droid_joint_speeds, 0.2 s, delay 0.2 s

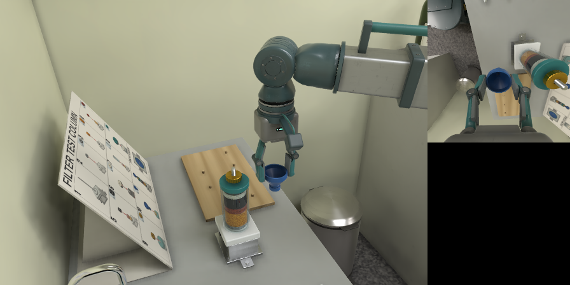R joints -56 95 76 76 0 -94 59, 394 506 167, 0 1 -100, 6 100 1, 48. Torso joints 654. Camera -158 760 600, 84 -20 -51, -28 -96 -8

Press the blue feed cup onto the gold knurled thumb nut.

[-0.08, 0.21, 0.049, 0.049, 0.02, -0.20, -0.63, 0.60, 0.000]
